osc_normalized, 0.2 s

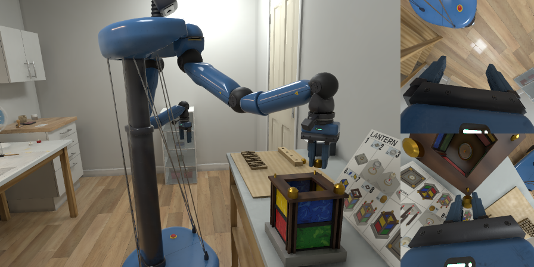R 137 -857 222, 0 0 -100, -41 91 0, 24. L 271 244 41, 0 0 -100, 0 100 0, 94. Base. Camera -539 -1325 512, 49 84 -24, 85 -52 -5

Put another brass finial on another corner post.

[-0.024, -0.007, -0.004, 0.000, 0.000, 0.000, 1.00, 0.000, 0.000, 0.000, 0.000, 0.000, 0.000, -1.00, 0.000, 0.000, 0.000]
